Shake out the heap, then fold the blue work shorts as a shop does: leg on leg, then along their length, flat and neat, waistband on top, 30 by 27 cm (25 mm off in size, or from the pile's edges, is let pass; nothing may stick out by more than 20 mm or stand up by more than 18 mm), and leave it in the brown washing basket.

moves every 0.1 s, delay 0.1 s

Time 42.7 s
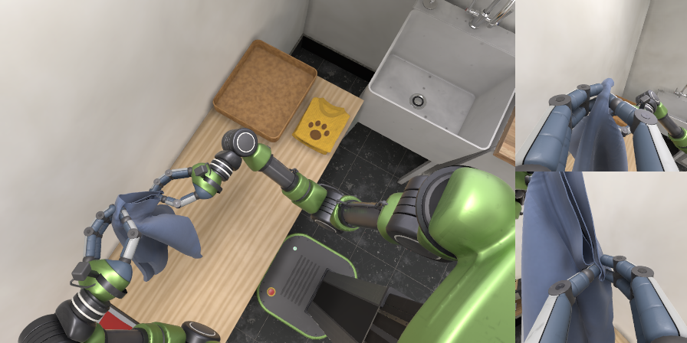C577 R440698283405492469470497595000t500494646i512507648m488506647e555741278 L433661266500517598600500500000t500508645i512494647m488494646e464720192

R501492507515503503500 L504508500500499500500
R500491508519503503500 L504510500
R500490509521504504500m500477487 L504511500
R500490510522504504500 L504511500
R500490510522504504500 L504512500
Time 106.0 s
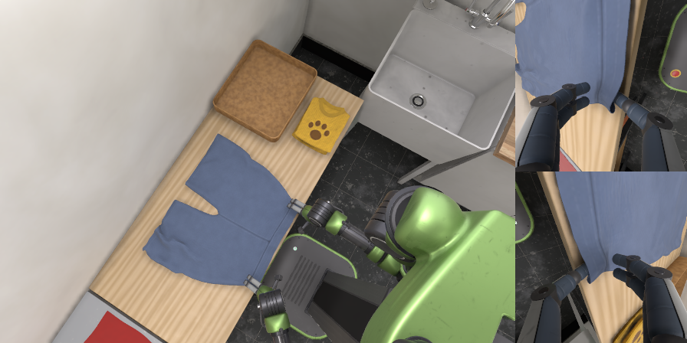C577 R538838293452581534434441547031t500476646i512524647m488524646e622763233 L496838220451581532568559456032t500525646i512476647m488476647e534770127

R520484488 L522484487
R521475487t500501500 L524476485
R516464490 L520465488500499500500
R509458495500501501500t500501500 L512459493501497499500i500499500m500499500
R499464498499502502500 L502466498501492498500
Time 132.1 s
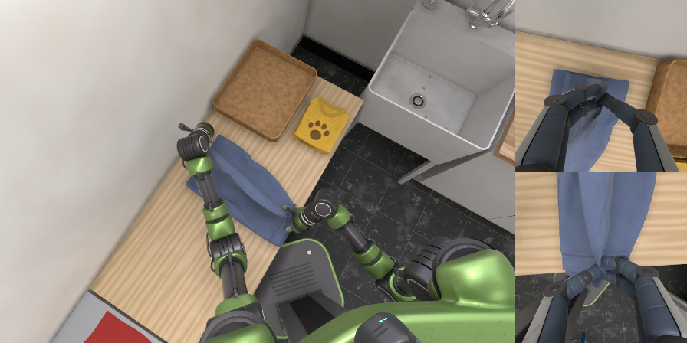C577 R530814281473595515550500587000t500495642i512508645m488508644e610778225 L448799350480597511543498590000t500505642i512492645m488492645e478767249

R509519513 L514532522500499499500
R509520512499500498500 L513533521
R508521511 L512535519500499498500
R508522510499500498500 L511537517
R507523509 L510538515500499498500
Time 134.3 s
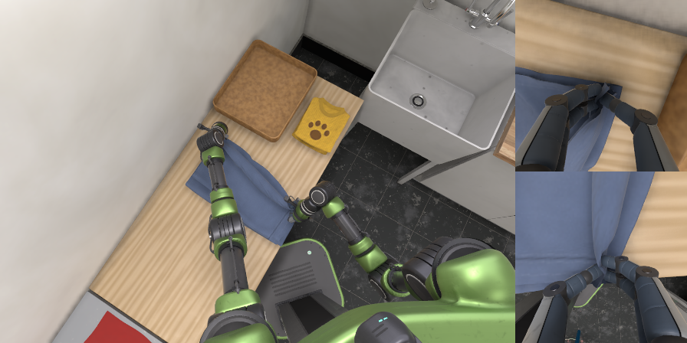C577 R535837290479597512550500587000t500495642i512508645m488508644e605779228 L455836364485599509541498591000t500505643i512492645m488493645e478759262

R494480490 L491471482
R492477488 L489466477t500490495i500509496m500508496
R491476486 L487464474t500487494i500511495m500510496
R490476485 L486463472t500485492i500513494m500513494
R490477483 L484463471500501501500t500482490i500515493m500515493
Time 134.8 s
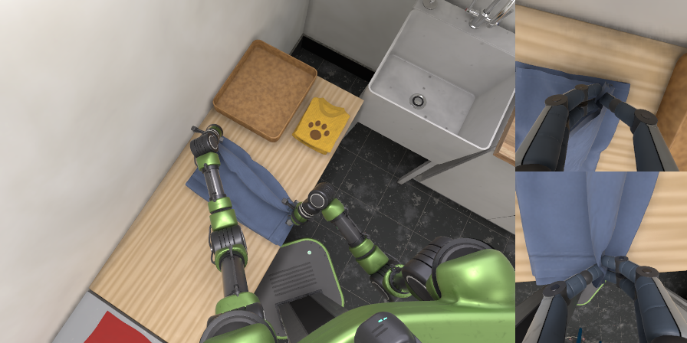C577 R532829286479597513550500587000t500495642i512508645m488508644e607778227 L451824356485598509541497591000t500505643i512492645m488492645e478766252

R490478482 L483464469t500480488i500518491m500517491
R489479480500500501500 L483465468500502502500t500478486i500520490m500519490
R489479480 L483466467
R488480479 L483466467
R488480479 L482466467499501501500
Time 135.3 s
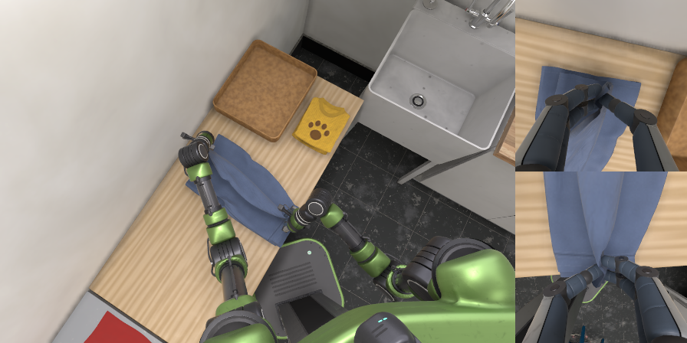C577 R527821279479597513550500587000t500495642i512508645m488508644e610778227 L444811344484598510542498591000t500504642i512493645m488493645e478770243

R488481478500500501500 L482467467499502501500
R488481479 L481467467500502502500
R489481479 L481468466
R489480479500500501500 L481468466500501501500
R489480479 L482468466500501501500
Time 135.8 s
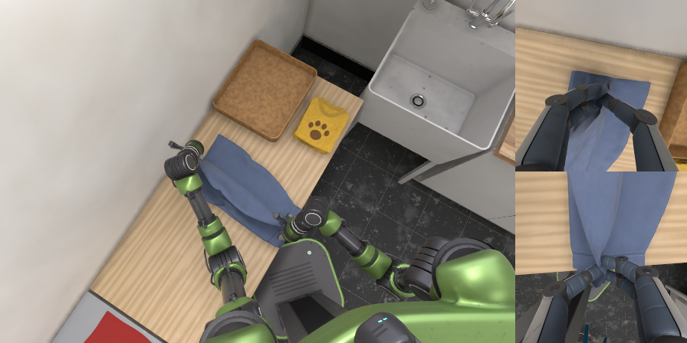C577 R523813271478597513550500587000t500495642i512508645m488508644e611778228 L437798331482598511544498590000t500504642i512493645m488493645e476773237

R489480479 L482469466
R489481479500500501500 L481469465500501501500
R489481480 L481469465499501501500
R489481480 L481469465499501501500
R489482481 L482471467499501501500
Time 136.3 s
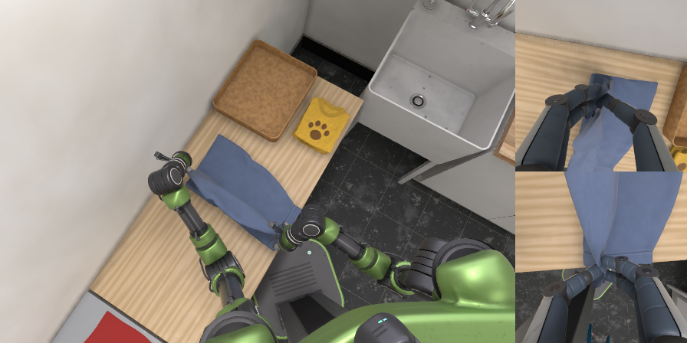C577 R518806263477596513550500587000t500495642i512508644m488508644e612778231 L430786318481598511545499589000t500504642i512493645m488493645e474773233

R490483482500499501500 L483473469500501501500
R492486484 L485477473500501501500t500480488i500518491m500517492
R494489487 L489482478t500485492i500514494m500513494
R497493491 L493488486t500491496i500509497m500508497
Lt500492497i500508497m500507497
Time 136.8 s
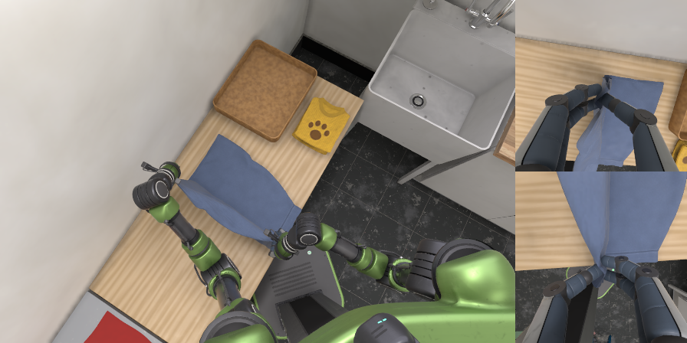C577 R515801257477596513549500587000t500495642i512508644m488508644e610779233 L424778308480597511547499589000t500504643i512492645m488493645e471773231

L500497497
Lt500491496
R501499500 Lm500508497
Li500509496
hold
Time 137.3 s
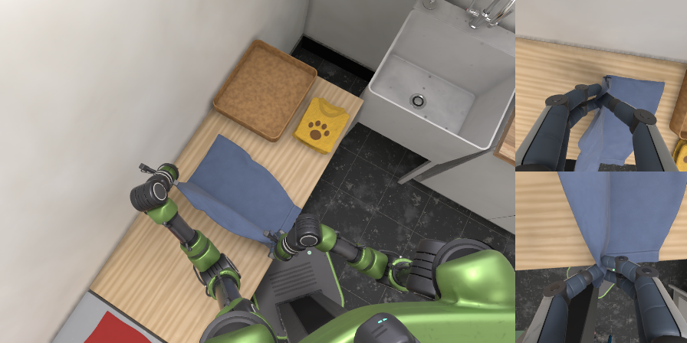C577 R515800257476596513549501587000t500495642i512508644m488508644e610779233 L424777307481597511547499589000t500504643i512492646m488493646e471773231

hold
hold
hold
hold
hold
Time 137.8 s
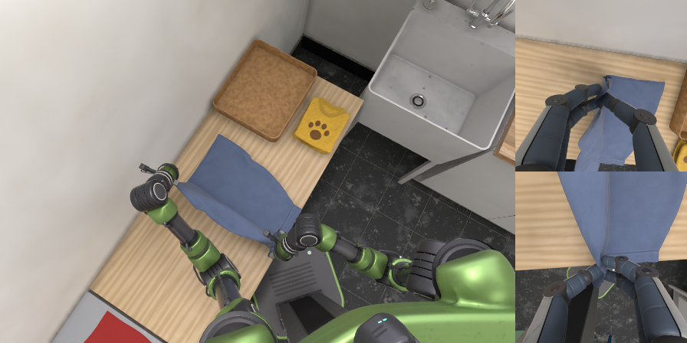C577 R515800257476596513549501587000t500495642i512508644m488508644e610779233 L424777307481597511547499589000t500504643i512492646m488493646e471773231

hold
hold
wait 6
R500499496 L499498497
R498499493501501500500 L496496495
R497499490 L494495492
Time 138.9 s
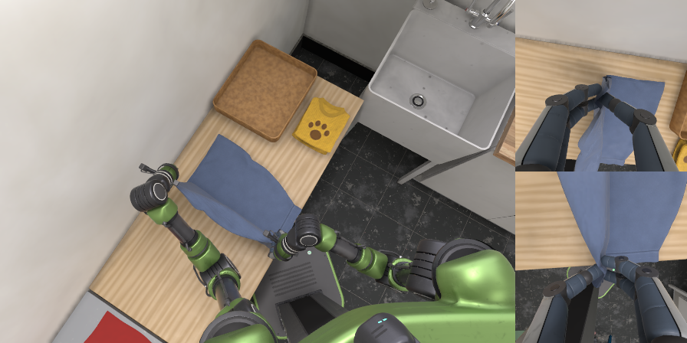C577 R514800256477596513550500587000t500495642i512508644m488508644e610779233 L423777307481597511547499589000t500504643i512492646m488493646e471773231

R497499489 L493494491
R497500489 L493495491
R497500489500500501500 L494495491
R497500489 L494495492500501500500
R497499490 L494495492
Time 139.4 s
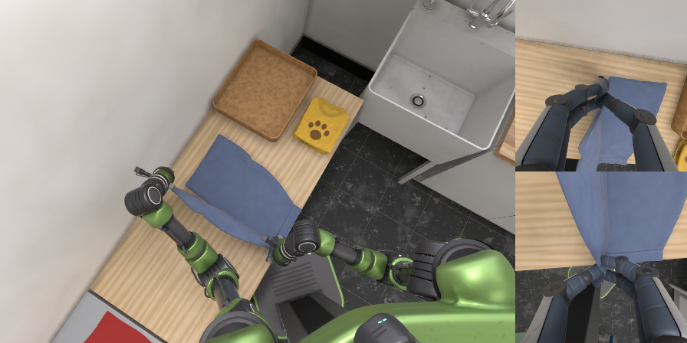C577 R513800252476596514550500586000t500495642i512508644m488508644e611779234 L421776304481597511547499588000t500504643i512492646m488493646e470773231

R499499492 L496496494
L498497496
hold
hold
hold
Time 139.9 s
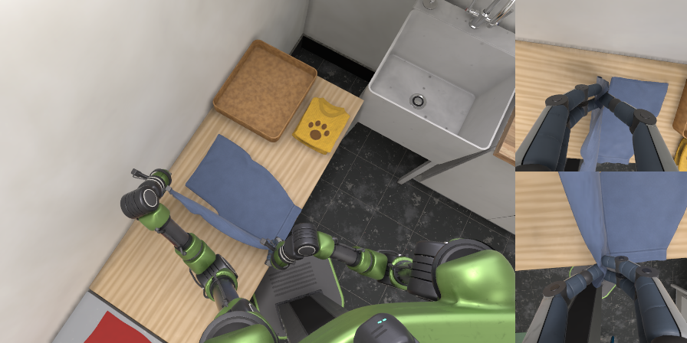C577 R512800251476596514550500586000t500495642i512508644m488508644e611779234 L419775302481597511547499588000t500504643i512492646m488493646e469773231

hold
R501500499501500500500
hold
hold
R504500503 L504500504
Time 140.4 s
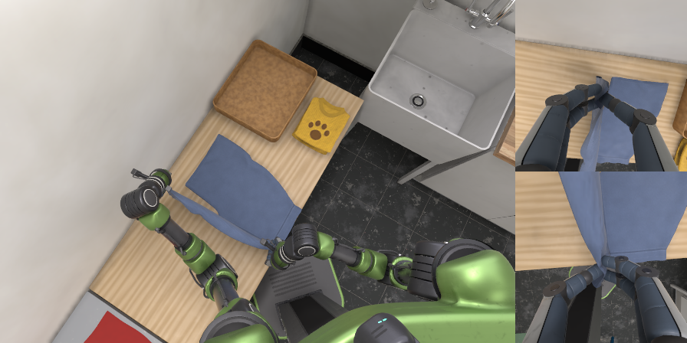C577 R512800251476596514550500586000t500495642i512508644m488508644e611779234 L419775302481598511547499588000t500504643i512492646m488493646e469773231

R506501507 L507502509
R510503513 L511504516500499500500
R512505516 L515507521
R514508518499500499500 L516510524500498500500
R513510519 L517514526
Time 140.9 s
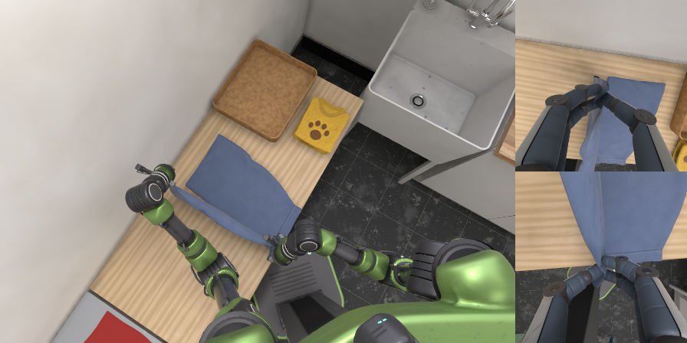C577 R515802255476596514550500587000t500495642i512508644m488508644e612778232 L423777308481598511546499589000t500504643i512492646m488493646e470773232

R512512518 L516518526
R511514516 L515522525500499499500
R510517514 L514525523
R510518513 L513527522500499499500
R509518513 L513528522
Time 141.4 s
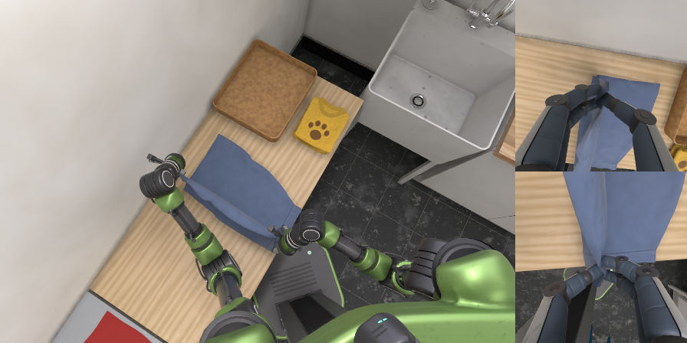C577 R519808262477596513550500587000t500495642i512508644m488508644e613778230 L428786318482598510545499589000t500504643i512492646m488493646e473773234

R509518513 L513528522
R509517513 L514527523501499500500
R509517513500500499500 L513527523
R509517513 L514526523
R509517513 L514526523
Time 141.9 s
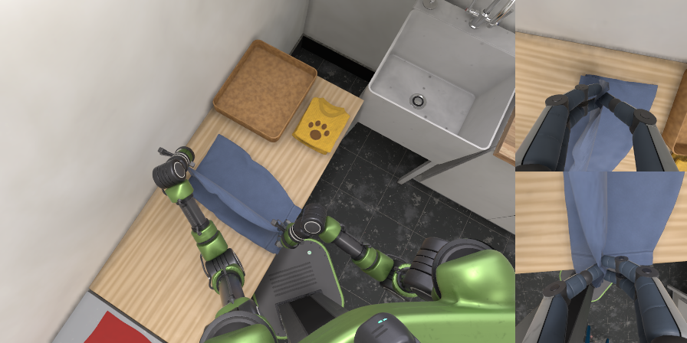C577 R522815268477596513550500587000t500495642i512508645m488508644e614778228 L433797328482598510544499590000t500504643i512492646m488493646e475773236

R509517513 L514526522500500500500
R509516513 L513526522
R510516513 L513526522500499499500
R509515513 L514526523
R510516513 L514526523
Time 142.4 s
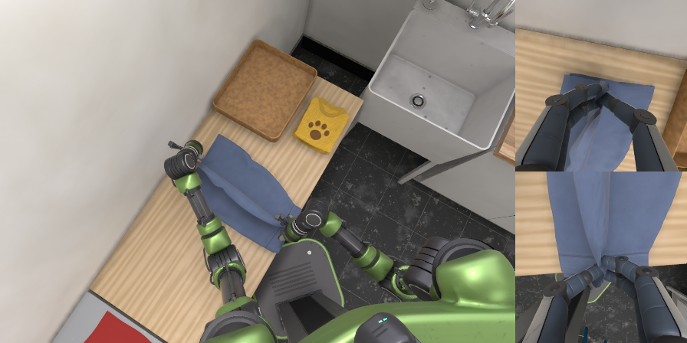C577 R525821273478597513550500587000t500495642i512508645m488508644e613778226 L438808337483598509543499590000t500504643i512492646m488493646e476772240

R509515514 L514526522
R509515513 L515526522
R509514513 L514526522
R509514513 L515527522
R509514513 L514528521500499500500
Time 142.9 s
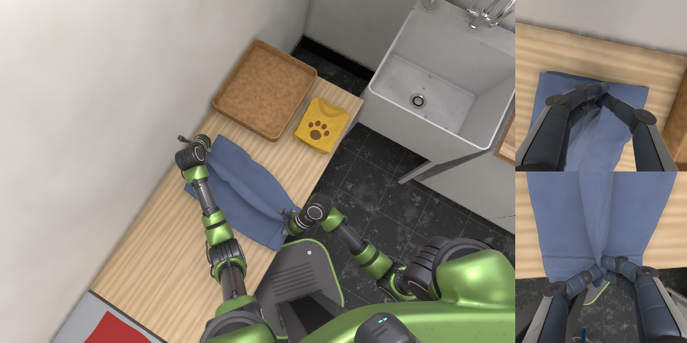C577 R528827279478597513550500587000t500495642i512508644m488508644e611778225 L443819346483598509543499590000t500504643i512492646m488493646e477769245

R509514513500500499500 L515527522
R509513513 L515527522
R510513514 L516526523
R510512514 L516525523501500499500
R510512515 L516522524501499499500
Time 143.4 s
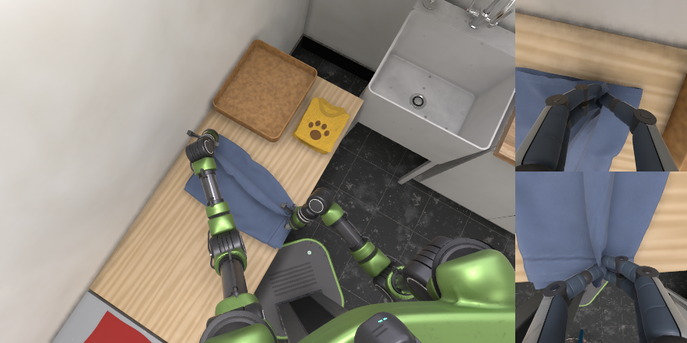C577 R532833284478597513550500587000t500495642i512508644m488508644e608778226 L449829355483598508542500591000t500504643i512492646m488493646e477765252

R510511516 L517520524
R511510516 L517516524t500489495i500510496m500509496
R511508517 L517514524500499499500t500491495i500509496m500508496
R510506514500500499500 L515510521
R509504512 L512507517
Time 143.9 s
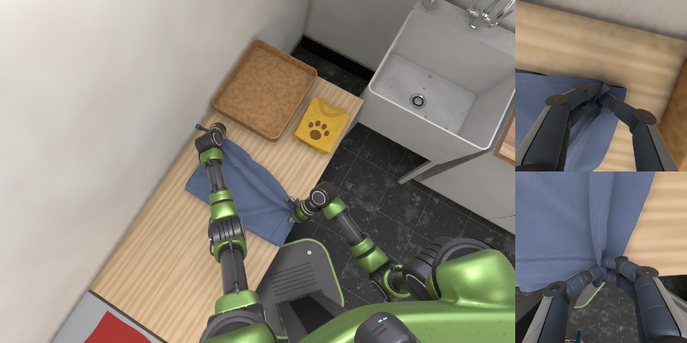C577 R535837291478597513550500587000t500495642i512508645m488508644e605779228 L455837365484598508541499591000t500504643i512492646m488493645e478758263

R506503507 L508503510t500491496
hold
R501500500500500500500
hold
L500499499
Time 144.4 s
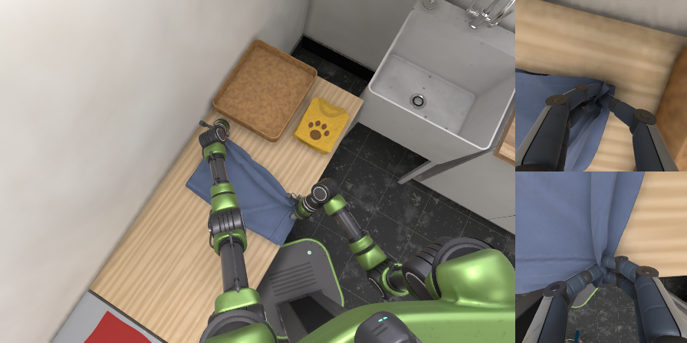C577 R537838293479597513550500587000t500495642i512508645m488508644e604779229 L457838367484598508541499591000t500504643i512492646m488493645e478755267

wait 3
Rt500512493i500489495m500491496 Lt500498498i500503498m500502498
Rt500493501i500506500m500507501 Lt500513501i500490500m500490500
Rt500478504i500519502m500519503 Lt500524502i500481501m500480501
Rt500475504i500521502m500521503 Lt500525502i500479501m500479501
Rt500479503i500517502m500517502 Lt500516502i500486501m500486501
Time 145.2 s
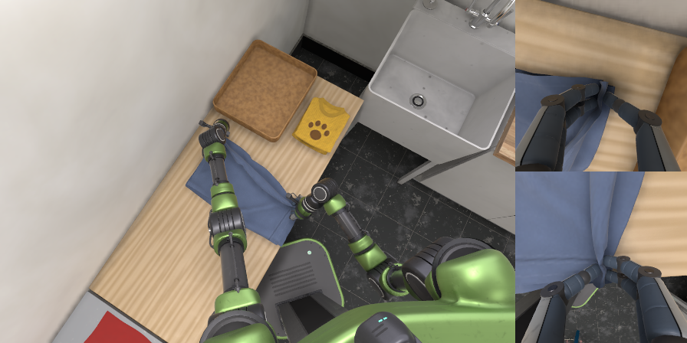C577 R537838293479597513550500587018t500483644i512518646m488518646e604779229 L457838368484598508541499591022t500520645i512481646m488481646e478755267

Rt500491500i500508500m500507500
Rt500498500i500502500
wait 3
R501499501 L501499500
R502499502 L502498501
R503498503 L503498503
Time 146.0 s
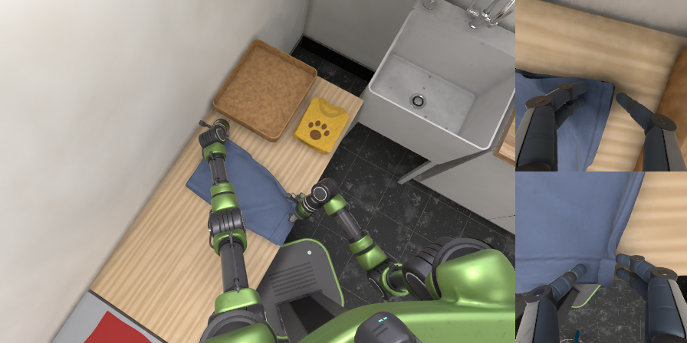C577 R537838293479597513550500587042t500469646i512529647m488529646e604779229 L457838368484598508541499591042t500531646i512471647m488471646e478755267

R503498503 L503497503
R503497503 L503496503
R503497503 L503496503
R502497503 L503496503t500499500
R502496504 L503496503
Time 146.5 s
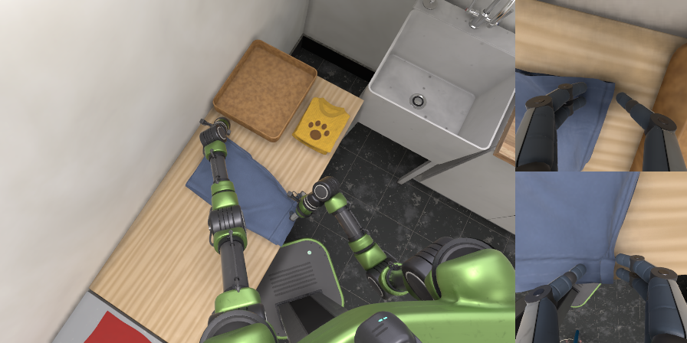C577 R538837295479597513550500587042t500470646i512529647m488529646e604779229 L458837369484598508541499591042t500531646i512471647m488471646e478753269

R502496504 L503495503
R503495504 L503494503
R503494503 L503493503
R503491503 L503491503
R502487502 L502486502
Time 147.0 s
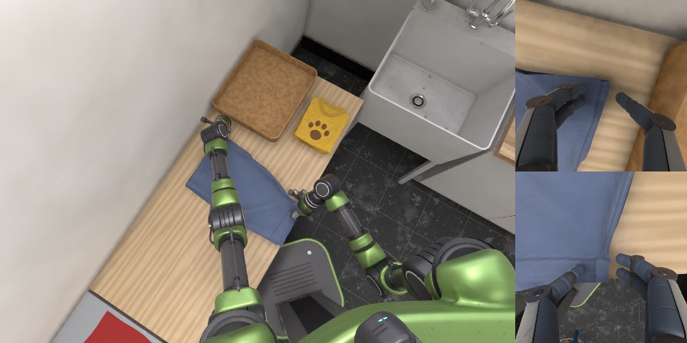C577 R539835296479597513550500587042t500470646i512529647m488529646e603779230 L459835371484598508541499591041t500530646i512471647m488471646e478752270

R501481501 L501480500
R500474500 L500473499
R500467499 L500467498
R500465499 L500464498
R501466499 L500466498
